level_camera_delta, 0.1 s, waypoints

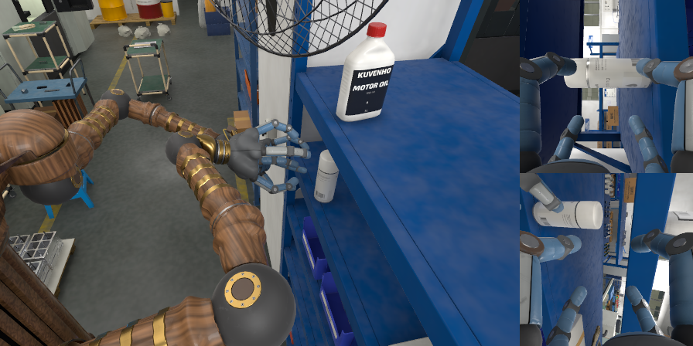R 79 505 645, 91 31 27, 41 -66 -63, 100, tips 0 -60 179, 59 0 179, 0 59 179, -60 0 179. L 118 655 787, 89 0 -45, -31 71 -63, 116, tips 0 68 179, 67 0 179, 0 -68 179, -68 0 179. Camera 746, -1 65 76, 100 1 0

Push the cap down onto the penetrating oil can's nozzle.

R501500499500500500501t500500500i500500500m500500500r500500500 L474494515500501500501t500500500i500500500m500500500r500500500
